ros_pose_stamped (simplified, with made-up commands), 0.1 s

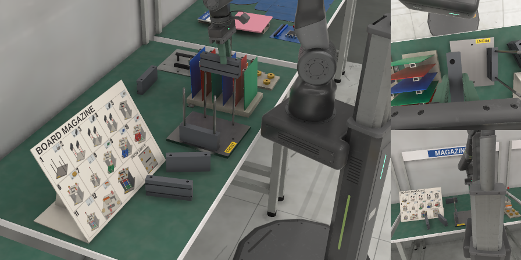R 345 93 1067, -15 -4 -99, -24 97 0, 23. Base. Camera -678 1440 1906, 54 -63 -55, -76 -65 0
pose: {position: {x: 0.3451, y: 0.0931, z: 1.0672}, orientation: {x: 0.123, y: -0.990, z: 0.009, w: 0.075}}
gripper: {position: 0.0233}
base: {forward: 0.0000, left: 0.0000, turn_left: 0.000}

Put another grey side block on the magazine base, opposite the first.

pose: {position: {x: 0.3426, y: 0.0953, z: 1.0633}, orientation: {x: 0.122, y: -0.991, z: 0.022, w: 0.059}}
gripper: {position: 0.0002}
base: {forward: 0.0001, left: 0.0000, turn_left: 0.000}
